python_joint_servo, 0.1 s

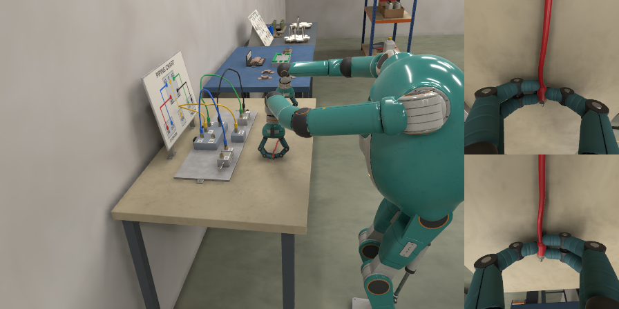R joints 40 71 -25 74 62 -90 5, 467 -581 851, 1 -21 -98, 100 -2 2, 5, tips 0 -12 128, 12 9 129, -12 11 130. L joints 90 4 -70 56 69 -97 68, 472 -81 850, 2 21 -98, -100 1 -2, 6, tips 0 12 128, 12 -10 129, -12 -10 130. Torso joints 473. Base. Camera 295 1249 1604, 22 -85 -48, -97 -21 -8
right.servo_j([0.706, 1.239, -0.434, 1.285, 1.084, -1.565, 0.087])
right.gripper.move(0.005)
right.move_thumb(0.000, -0.012, 0.128)
right.move_index(0.012, 0.009, 0.129)
right.move_middle(-0.012, 0.011, 0.130)
left.servo_j([1.568, 0.062, -1.225, 0.974, 1.211, -1.699, 1.190])
left.gripper.move(0.006)
left.move_thumb(0.000, 0.012, 0.128)
left.move_index(0.012, -0.010, 0.129)
left.move_middle(-0.012, -0.010, 0.130)
torso.move(0.473)
base.move(0.000, 0.000, 0.000)

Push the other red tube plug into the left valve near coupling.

right.servo_j([0.708, 1.245, -0.433, 1.294, 1.087, -1.577, 0.090])
right.gripper.move(0.000)
right.move_thumb(0.000, 0.007, 0.114)
right.move_index(0.012, -0.008, 0.119)
right.move_middle(-0.012, -0.007, 0.119)
left.servo_j([1.574, 0.063, -1.222, 0.979, 1.217, -1.711, 1.192])
left.gripper.move(0.000)
left.move_thumb(0.000, -0.007, 0.114)
left.move_index(0.012, 0.007, 0.119)
left.move_middle(-0.012, 0.007, 0.119)
